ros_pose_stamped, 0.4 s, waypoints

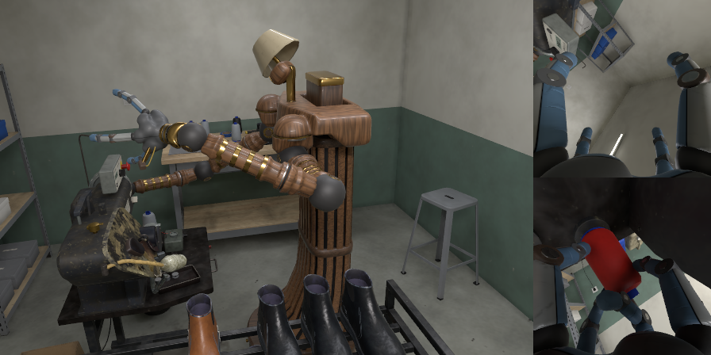R 1004 -111 877, 63 39 -67, 57 35 74, 39, tips 0 -85 179, 39 -1 182, 0 -26 114, -38 -1 182. L 663 440 1523, 75 -66 0, 66 75 -4, 195, tips 0 110 179, 110 0 179, 0 -110 179, -110 0 179. Base. Camera 415 1767 1823, -13 -92 -36, -99 16 -4
right_pose: {position: {x: 1.0037, y: -0.1107, z: 0.8767}, orientation: {x: 0.446, y: 0.798, z: 0.355, w: 0.196}}
right_gripper: {position: 0.0394}
right_thumb: {thumb_x: 0.0000, thumb_y: -0.0846, thumb_z: 0.1790}
right_index: {index_x: 0.0394, index_y: -0.0009, index_z: 0.1824}
right_middle: {middle_x: 0.0000, middle_y: -0.0257, middle_z: 0.1137}
right_ring: {ring_x: -0.0380, ring_y: -0.0014, ring_z: 0.1818}
left_pose: {position: {x: 0.6630, y: 0.4401, z: 1.5233}, orientation: {x: 0.238, y: 0.668, z: -0.265, w: 0.654}}
left_gripper: {position: 0.1954}
left_thumb: {thumb_x: 0.0000, thumb_y: 0.1098, thumb_z: 0.1788}
left_index: {index_x: 0.1098, index_y: 0.0000, index_z: 0.1788}
left_middle: {middle_x: 0.0000, middle_y: -0.1098, middle_z: 0.1788}
left_ring: {ring_x: -0.1098, ring_y: 0.0000, ring_z: 0.1788}
base: {forward: 0.0000, left: 0.0000, turn_left: 0.000}

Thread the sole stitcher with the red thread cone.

right_pose: {position: {x: 1.0032, y: -0.1106, z: 0.9486}, orientation: {x: 0.446, y: 0.798, z: 0.356, w: 0.196}}
right_gripper: {position: 0.0397}
right_thumb: {thumb_x: 0.0000, thumb_y: -0.0843, thumb_z: 0.1787}
right_index: {index_x: 0.0273, index_y: 0.0000, index_z: 0.1781}
right_middle: {middle_x: 0.0000, middle_y: -0.0257, middle_z: 0.1145}
right_ring: {ring_x: -0.0252, ring_y: -0.0007, ring_z: 0.1774}
left_pose: {position: {x: 0.6622, y: 0.4402, z: 1.5237}, orientation: {x: 0.238, y: 0.667, z: -0.264, w: 0.655}}
base: {forward: 0.0001, left: 0.0000, turn_left: 0.000}
